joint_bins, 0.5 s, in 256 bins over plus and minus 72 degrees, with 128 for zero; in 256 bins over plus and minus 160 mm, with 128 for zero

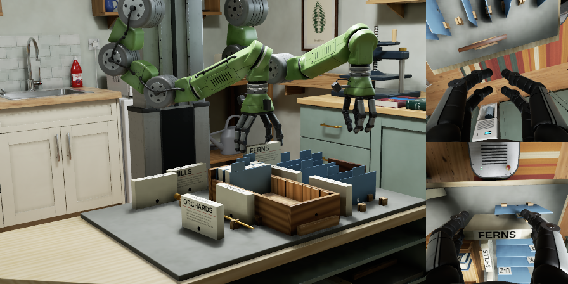R joints -37 -29 72 73 114 155 61, 359 15 129, 0 0 -100, 0 100 0, 93, tips 18 -58 149, 18 51 150, -18 68 147, -18 -68 147. L joints 10 -9 78 45 120 148 93, 514 271 167, 0 -1 -100, -96 29 -1, 15, tips 18 15 146, 18 -16 146, -18 -16 147, -18 16 147. Torso joints 738. Base. Camera 1607 -1010 446, -81 56 -19, 57 82 -3

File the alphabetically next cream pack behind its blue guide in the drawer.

128 128 128 128 128 128 128 188 128 128 128 128 128 128 128 128 128 128 128 128 128 128 128 128 128 128 128 31 128 128 128 128 128 128 128 128 128 128 128 128 128 128 143 128
